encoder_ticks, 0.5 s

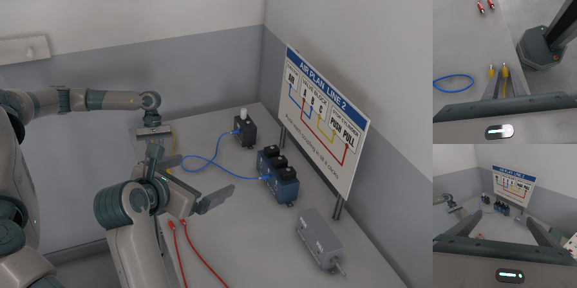R joints 62 53 -11 143 -98 89 43, 505 -214 480, 71 54 -45, 57 -82 -9, 128. L joints 28 57 -34 99 -88 84 -73, 509 331 17, -9 -52 -85, -99 15 1, 28. Torso joints 786. Base. Camera 299 -847 1118, 27 72 -64, 94 -34 1
2753,2655,1927,3677,937,3059,2536,128,2368,2693,1664,3177,1045,3005,1212,28,786,0,0,2048

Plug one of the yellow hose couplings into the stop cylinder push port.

2753,2655,1927,3676,937,3059,2536,128,2370,2691,1662,3176,1045,3008,1208,0,786,0,0,2048
